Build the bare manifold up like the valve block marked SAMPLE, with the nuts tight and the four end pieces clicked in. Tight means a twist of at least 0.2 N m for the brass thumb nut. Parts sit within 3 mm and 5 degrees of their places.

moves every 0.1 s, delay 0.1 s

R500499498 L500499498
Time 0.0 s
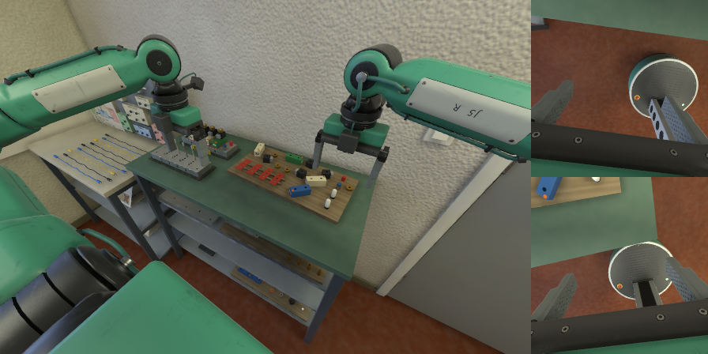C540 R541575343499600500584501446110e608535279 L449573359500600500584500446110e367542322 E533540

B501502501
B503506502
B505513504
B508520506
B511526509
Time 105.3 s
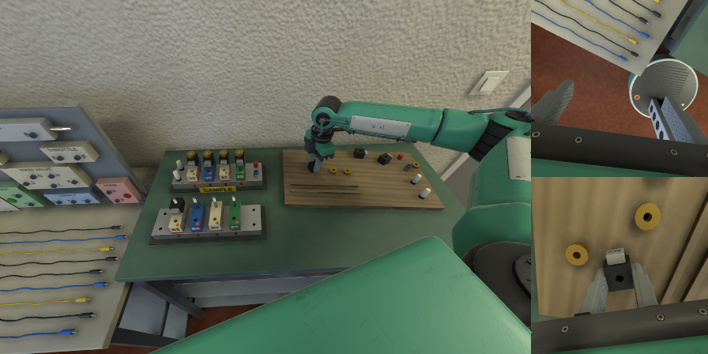C549 R541633381499600500536500407029e621565332 L365570270500600500594500534110e345541182 E480549

R493462496
R485454490500502499500
R472454483500509499500e484485514
R460461478500517500500e476487519
R455472475500527500500e471491522
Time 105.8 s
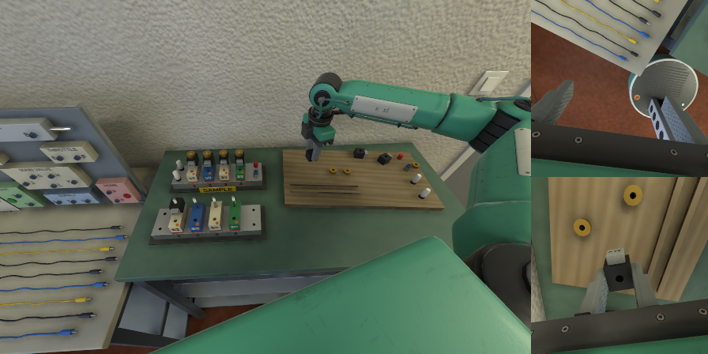C549 R536617378500600500534500406029e618560335 L365570270500600500594500534110e345540182 E480549

R454482474500533500500e466493522
R454490474500536500500e463495522
R453494473500537500500e462496521
R452496472501537501500
R452496473501537501500
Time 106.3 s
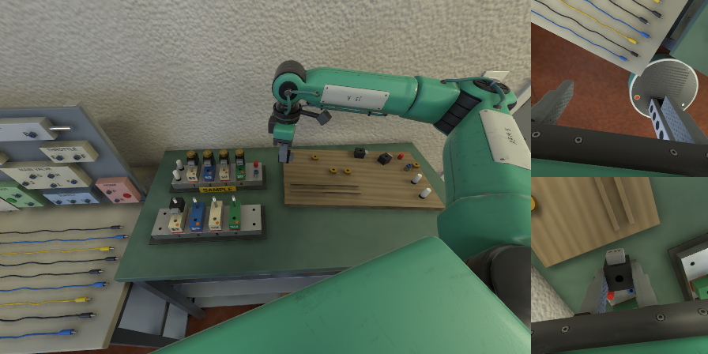C549 R509605363501600500472500404029e600556346 L365570270500600500594500534110e345540182 E480549

R453497473500537501500
R453497473500537501500
R452497473500536500500
R452497473500536500500
R453498473500537501500e448495506
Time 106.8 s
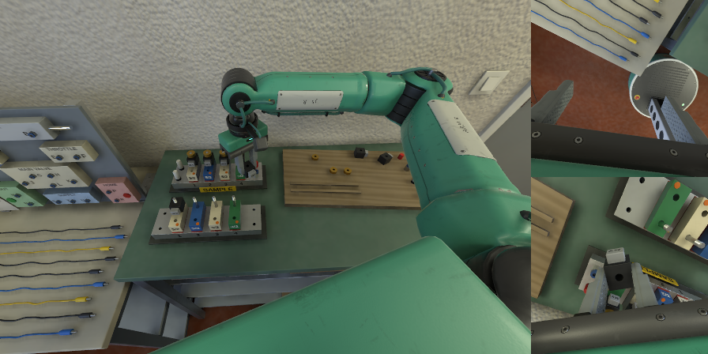C549 R482604348500600500418500443029e575554355 L365570270500600500594500534110e345540182 E480549

R453498473500535501500
R453499473500525501500
R455501475500515501500
R466506480500507501500
R478507486
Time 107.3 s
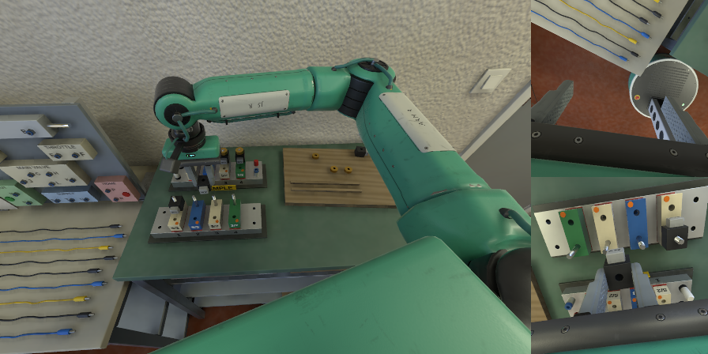C549 R456602334500600499400500492029e547551356 L365568270500600500594500534110e346538182 E480549

R491504493
R499500498
R502499500500500500500
hold
R501499499
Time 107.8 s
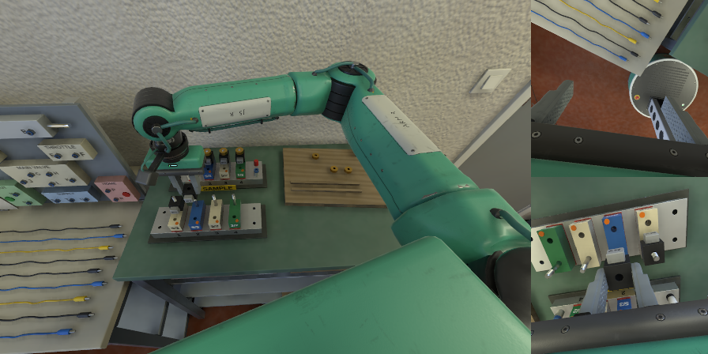C549 R450604331499600499400499494029e540552356 L366568270500600500594500534110e346538182 E480549

hold
hold
R502499499
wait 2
R502501500497500500500
R502503501494500500500
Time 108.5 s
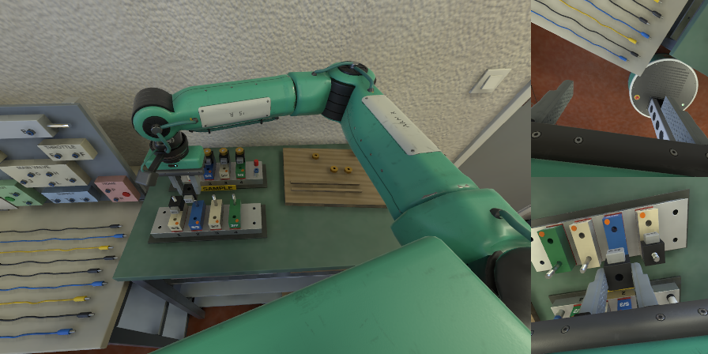C549 R450605331500600499400499494029e540552355 L365568270500600500594500534110e346538182 E480549

R502505501495500500500
R502506500
R501504499
hold
R501499499
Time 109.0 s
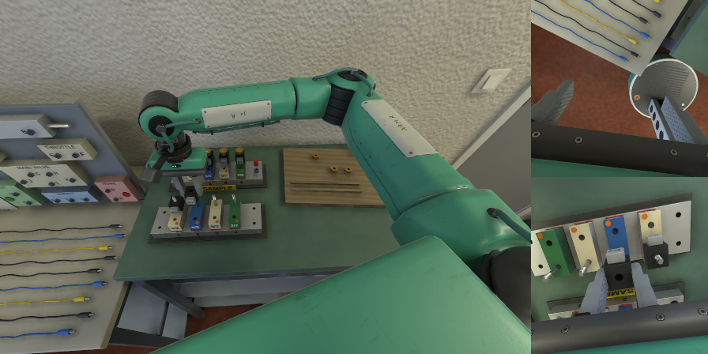C549 R450607331500600493400499494029e541555356 L365568270500600500594500534110e346538182 E480549

hold
hold
hold
R501509499
R501519499
R501522499
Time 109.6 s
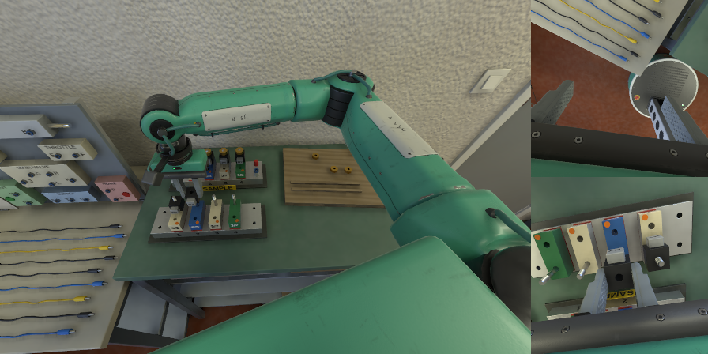C549 R450610331500600493400499494029e541556356 L365568270500600500594500534110e346538182 E480549

R501518500
R501510500
R502503499500500500510
hold
hold
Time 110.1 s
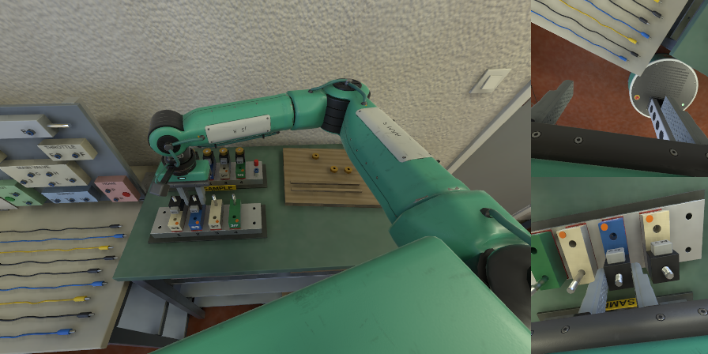C549 R450617331500600493400500494038e541560356 L365568270500600500594500534110e346538182 E480549

R501499499
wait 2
R501489500
R502478500
R506466502
R512460505500500500505
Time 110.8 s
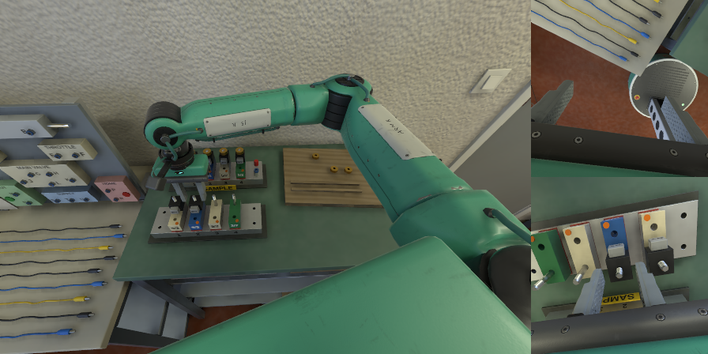C549 R451611331500600493400500494039e541558356 L365568270500600500594500534110e346538182 E480549

R524466510500498500500
R536478516500495500500
R548493522500490500500
R556503526501485500500
R559508527501482500500
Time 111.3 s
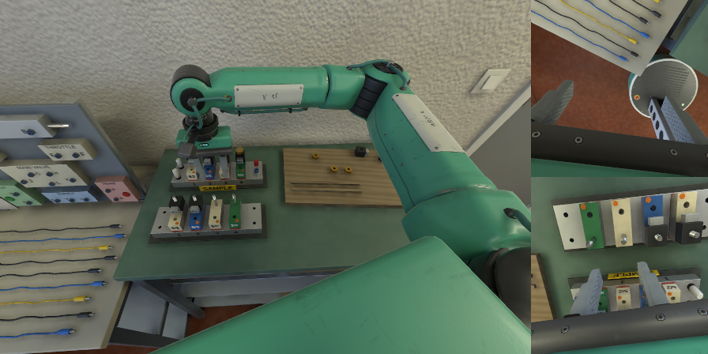C549 R468599340500600494401499483044e557552357 L366568270500600500594500534110e346538182 E480549

R559509527501481500500
R558509527501481500500
R558509528500481499500
R558509527500481499500
R558509527501481500500e551503479
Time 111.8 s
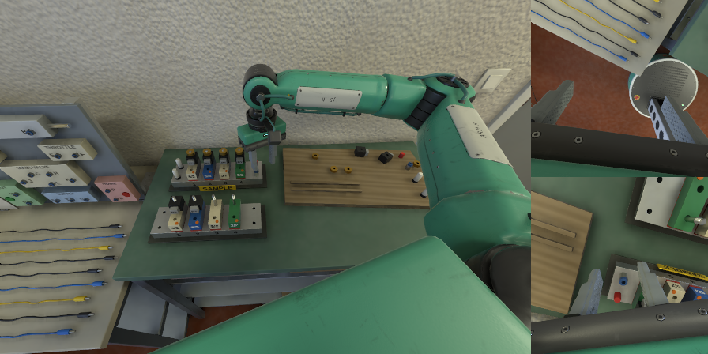C549 R499604355502600495414499450044e588556351 L365568270500600500594500534110e345539182 E480549

R559509527501480501500e549501476
R559508527501480500500
R558509527501481500500
R557509528500481500500
R557509528500481501500
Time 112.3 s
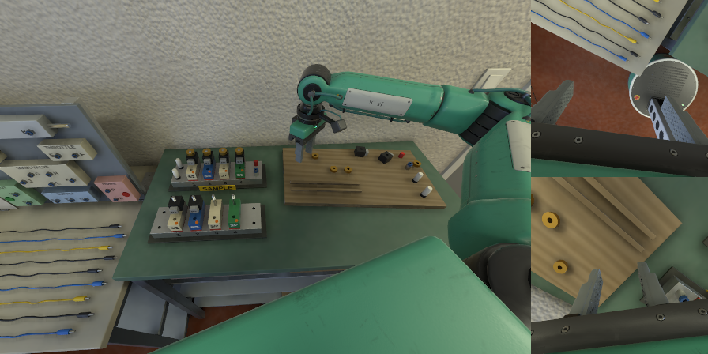C549 R530610370502600498437499422044e614558338 L365568270500600500594500534110e345539182 E480549

R557509527501480501500
R558508527501480501500
R558508527500481500500e521498479
R557509527500482500500
R556509527501482501500
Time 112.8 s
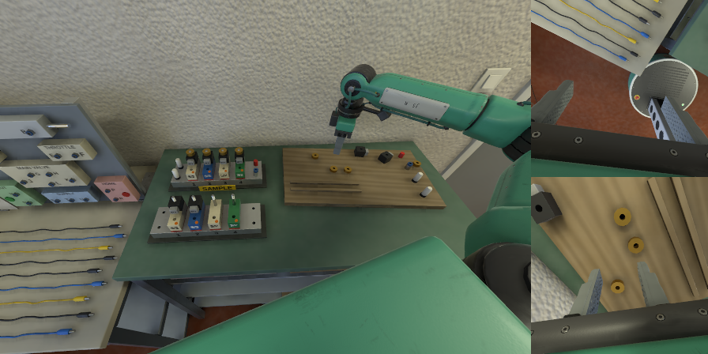C549 R562615386501600499469499405044e629559324 L365568270500600500594500534110e345539182 E480549

R553510526501487501500
R548510523500492500500
R535513516
R522514510
R510508504
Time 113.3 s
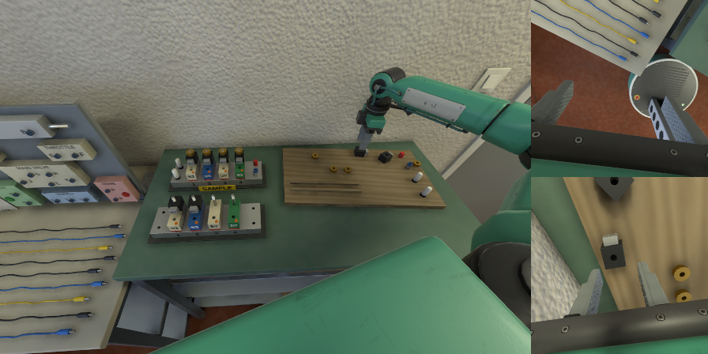C549 R585621397500600499485499401044e634560318 L365568270500600500594500534110e345538182 E480549

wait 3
R500499499
hold
hold
R499499499
hold
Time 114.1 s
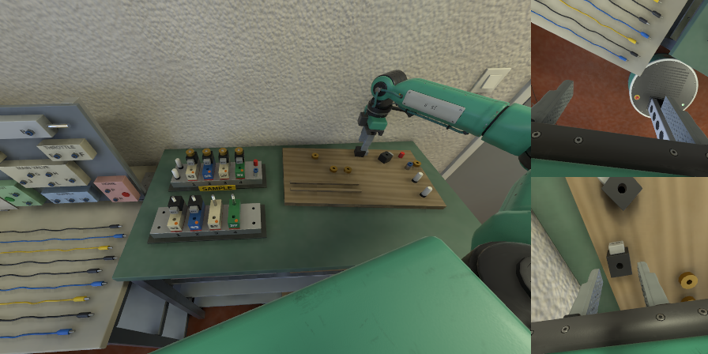C549 R588623398500600499485499401044e634561318 L365568270500600500594500534110e345538182 E480549

hold
hold
R501508499501499500500e499496501
R501517499
R501520499500499501500
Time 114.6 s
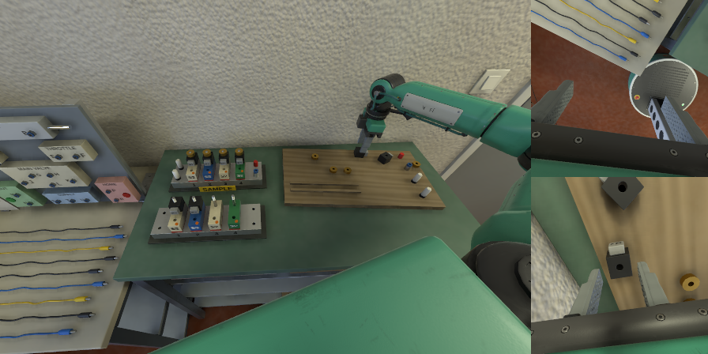C549 R588627398500600500486500401044e634562318 L365570270500600500594500534110e345540182 E480549

R500517499
R500508499
R500502499
hold
R500499499501500500460
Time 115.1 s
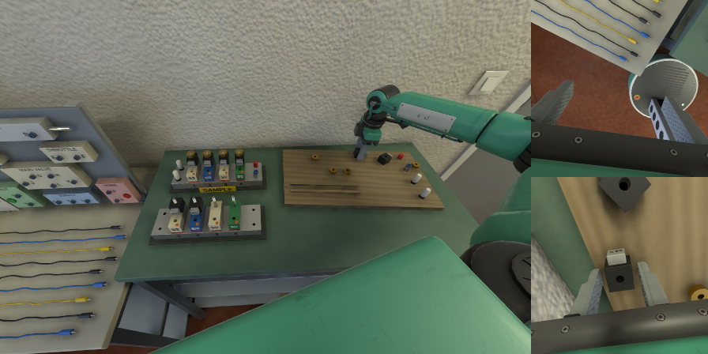C549 R588633398500600500487500401044e634563319 L365570270500600500594500534110e345540182 E480549

R501499499500500500460
R501499499500500500460
hold
hold
hold
R497491497
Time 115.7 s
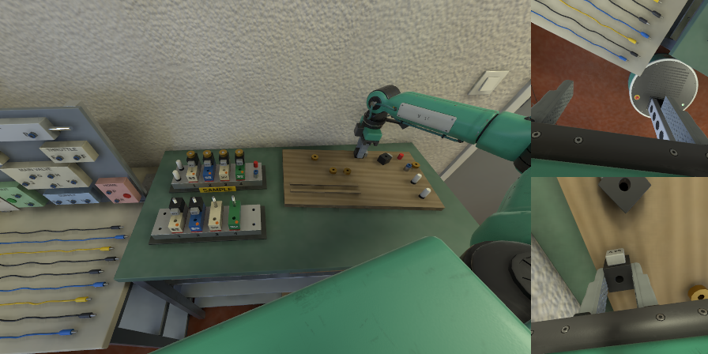C549 R588633398500600500487500401029e634563318 L365570270500600500594500534110e345540182 E480549

R492484495
R478481488500502500500
R465481480500504499500
R453482474500510499500
R446483470500516500500
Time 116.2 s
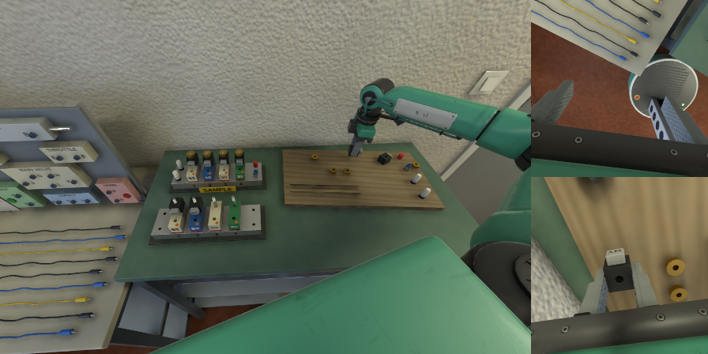C549 R576626392500600500482500402029e634562319 L365570270500600500594500534110e345540182 E480549

R443485468500520500500e488496515
R443487468500522501500
R443488469500523501500
R443488469500523500500
R443488468500523500500
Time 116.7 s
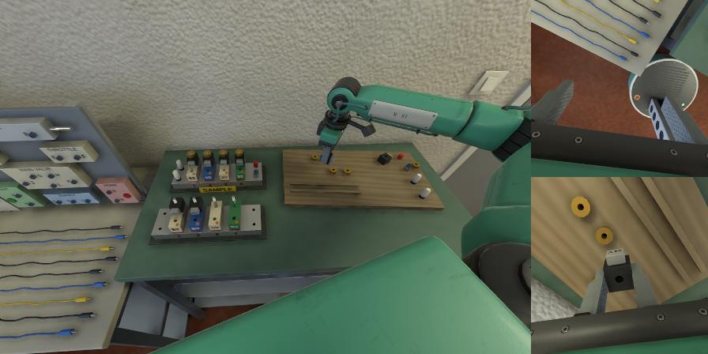C549 R548619378500600500449500414029e627561327 L365570270500600500594500534110e345540182 E480549

R443488468500523500500
R443488469500523501500e462498529
R443488469500523501500e458497529
R444488469500523501500e454497528
R444488468500523501500
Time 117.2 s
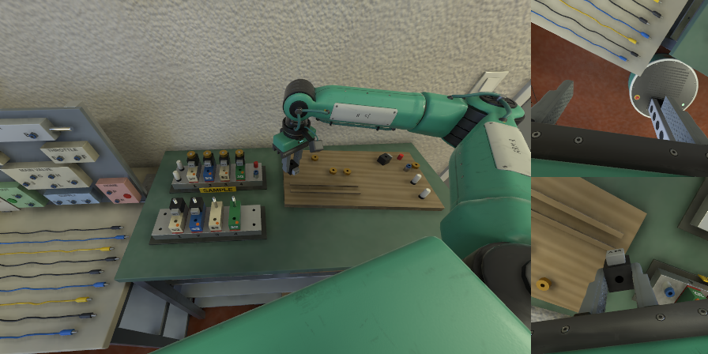C549 R517614361500600500418500443029e608562342 L365570270500600500594500534110e345541182 E480549

R444488468500523500500
R443488469500522500500
R443489469500521501500
R444490469500520501500e439493514
R448492471500514501500
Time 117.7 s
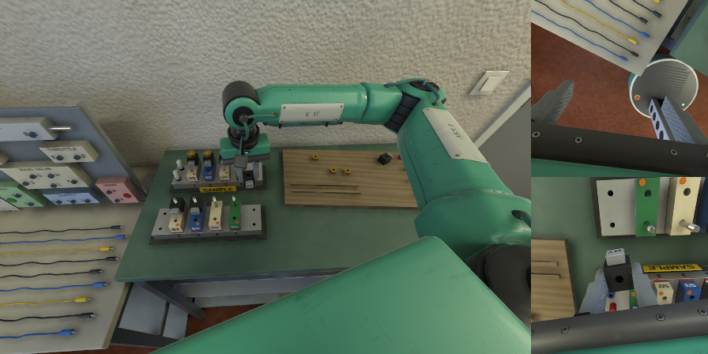C549 R486607344500600500402500480029e578560354 L365570270500600500594500534110e345540182 E480549

R453495474500507501500
R466499480
R479503487
R491503494
hold
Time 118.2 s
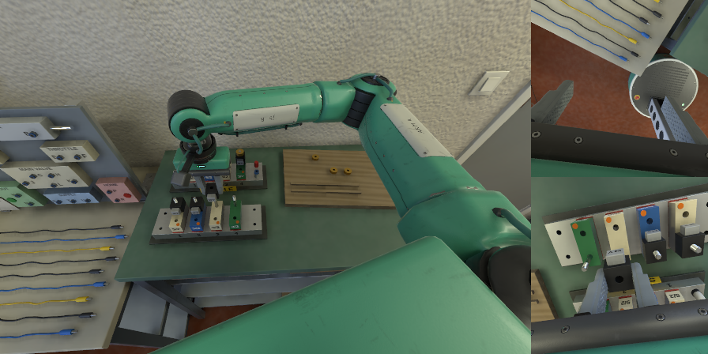C549 R464606332500600500400500494029e554558357 L365570270500600500594500534110e346540182 E480549

R501499499
hold
hold
hold
R502499500
R503499500
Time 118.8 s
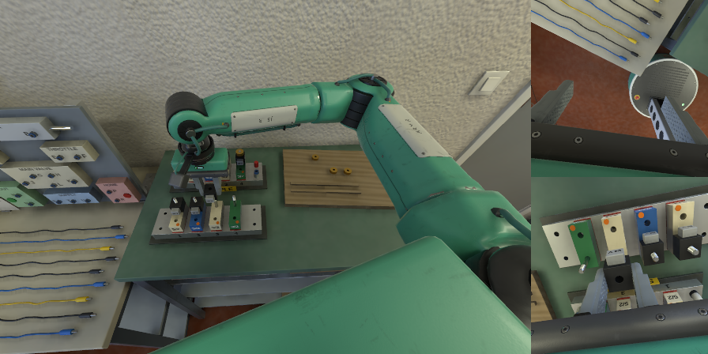C549 R463607331499600500400499494029e553559357 L365570270500600500594500534110e345540182 E480549

hold
hold
hold
R501502500
R501506500500500499500
R501508500
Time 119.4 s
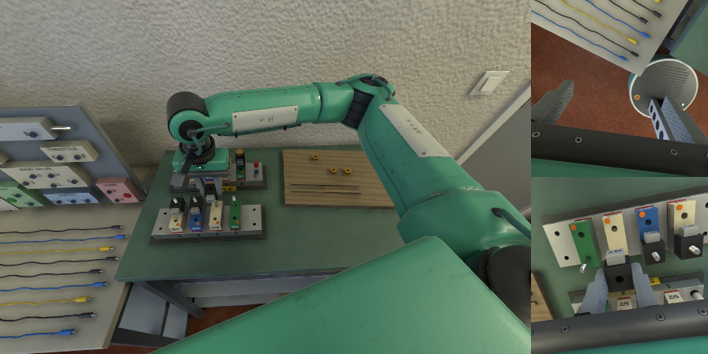C549 R463607331499600500400499494029e553559357 L365570270500600500594500534110e345540182 E480549

R501507499
R501504499
hold
hold
R502509500500500501500
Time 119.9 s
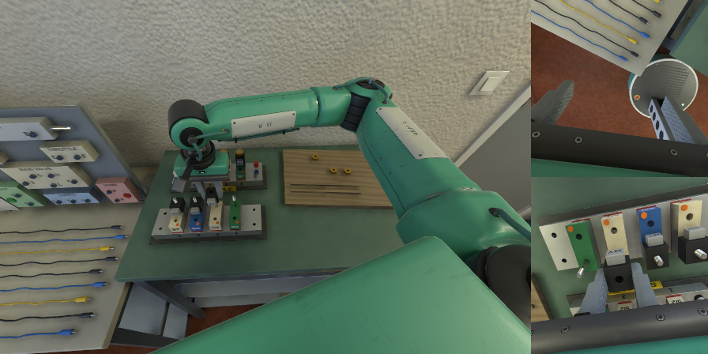C549 R463610332500600500400500494029e553560357 L365570270500600500594500534110e345540182 E480549

R502519499
R501522499
R501518499
R501510499
R501503499500500500510
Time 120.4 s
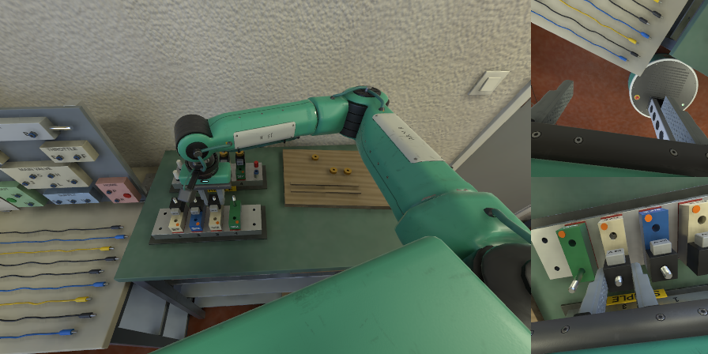C549 R463619332500600500400500494029e553565356 L365570270500600500594500534110e345540182 E480549

hold
hold
hold
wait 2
R502489500
R502477500
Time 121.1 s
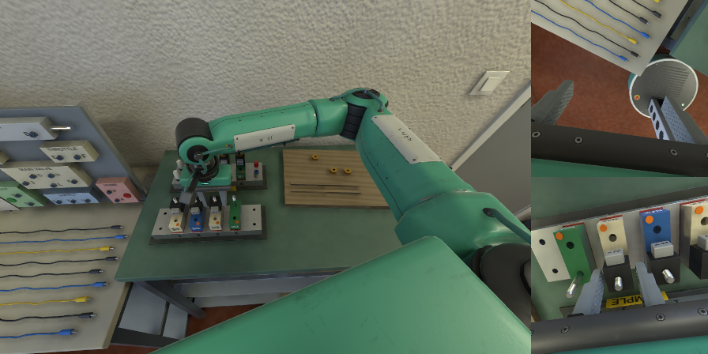C549 R463620332500600500400500494039e553566356 L365570270500600500594500534110e345540182 E480549

R506465502
R513459504500499501505
R527467509500496500500
R540480515500492500500
R552494520500485500500
